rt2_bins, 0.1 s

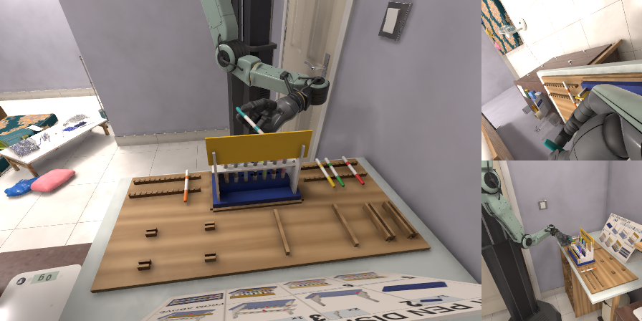R 163 431 210, 90 15 41, 44 -18 -88, 0, tips 20 44 148, 21 70 150, 8 53 78, -13 51 69. Base. Camera 453 913 489, -39 -68 -62, -86 51 -1

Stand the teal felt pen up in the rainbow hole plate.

0 130 128 129 114 126 130 255 128 128 128 128 128 128 128 128 128 128 128 128 128 128 128
